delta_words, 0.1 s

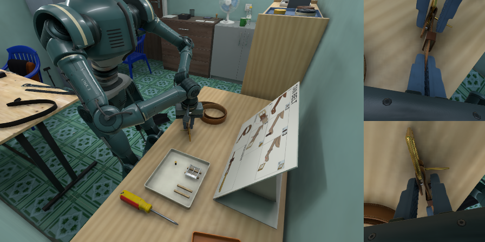R 26 532 624, -1 99 14, -100 0 -8, 19. L 17 542 691, 9 65 -75, -99 0 -12, 3. Base. Camera 568, 0 63 78, 100 1 0

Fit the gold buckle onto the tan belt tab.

R right 0 close 2 L right 0 tipaway 0 close 3
